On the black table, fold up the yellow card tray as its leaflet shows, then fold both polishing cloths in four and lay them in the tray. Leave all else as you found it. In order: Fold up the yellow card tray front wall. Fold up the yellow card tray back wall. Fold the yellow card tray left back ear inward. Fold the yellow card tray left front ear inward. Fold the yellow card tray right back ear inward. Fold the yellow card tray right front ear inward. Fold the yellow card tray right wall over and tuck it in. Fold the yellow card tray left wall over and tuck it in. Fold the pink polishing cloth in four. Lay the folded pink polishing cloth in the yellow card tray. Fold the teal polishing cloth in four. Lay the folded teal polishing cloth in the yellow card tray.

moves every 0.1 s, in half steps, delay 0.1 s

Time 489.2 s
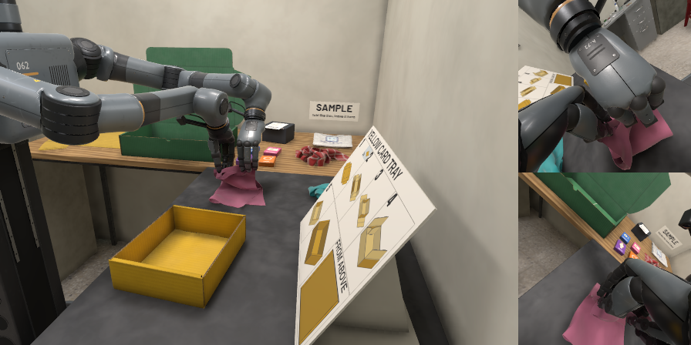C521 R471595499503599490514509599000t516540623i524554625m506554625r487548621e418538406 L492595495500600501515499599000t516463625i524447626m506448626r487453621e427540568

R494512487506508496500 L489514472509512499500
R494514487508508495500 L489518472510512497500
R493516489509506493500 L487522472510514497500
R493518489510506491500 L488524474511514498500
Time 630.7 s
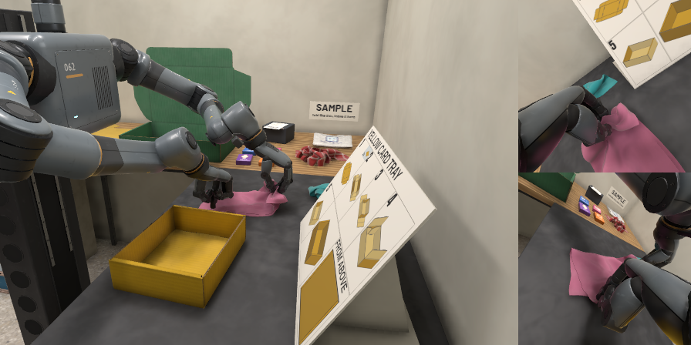C521 R472608462503600504565495576000t525542581i523546623m506544575r487540567e419538362 L514604475499600500400499506000t517460622i524442624m506445625r487448621e451555560

R496512499
R494512498
R495510496t500502499
R497508497
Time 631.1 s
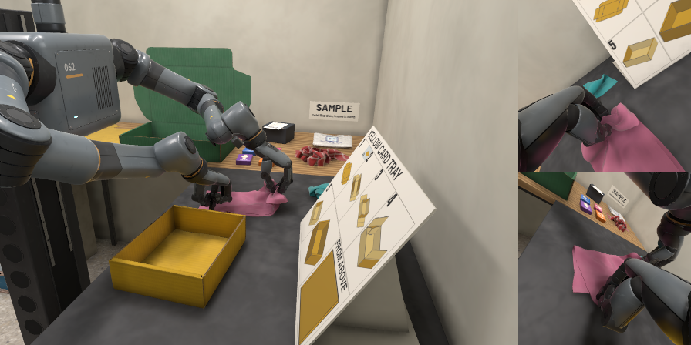C521 R471611461503600504565495576000t525542581i523546623m506544575r487540567e418539362 L514604475499600500400499506000t517460622i524442624m506445625r487448621e451555560

R499508497t499502499i500502501
R499508497
R497508497i500501500
Ri500499500
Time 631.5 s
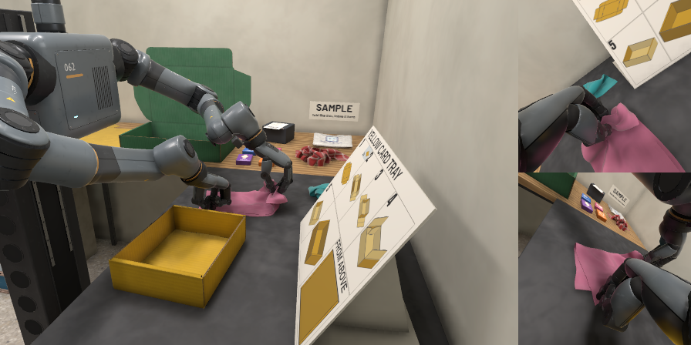C521 R471612461503600504565495576000t524544581i524548624m506544575r487540567e417540362 L514604475499600500400499506000t517460622i524442624m506445625r487448621e451555560

hold
hold
L496496500
L489492500
R496504499i500499500 L487490501
